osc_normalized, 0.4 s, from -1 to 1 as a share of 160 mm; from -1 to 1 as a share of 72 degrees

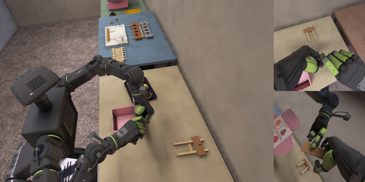R 465 -219 236, 66 22 -72, 57 49 66, 32, tips 15 14 108, 16 79 108, 6 44 68, -10 41 61, -22 40 56. L 456 -185 237, -51 -45 -73, -83 7 55, 0, tips 15 -40 124, 24 -53 125, 6 -53 125, -9 -41 58, -21 -40 53. Base. Camera 435 -677 923, 4 72 -69, 99 -14 -8

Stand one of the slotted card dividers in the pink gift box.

[-0.021, -0.014, 0.027, 0.000, 0.000, 0.000, 0.32, 0.000, 0.000, 0.000, 0.000, 0.000, 0.000, 0.000, -0.001, 0.018, 0.000, -0.002, 0.018, -0.001, 0.000, 0.010, 0.000, 0.000, 0.000, 0.000, 0.000, 0.000, 1.00, 0.000, 0.000, 0.000, 0.000, 0.000, 0.000, 0.000, 0.000, 0.000, -0.003, -0.005, -0.006, 0.000, 0.000, 0.000, 0.000, 0.000, 0.000]
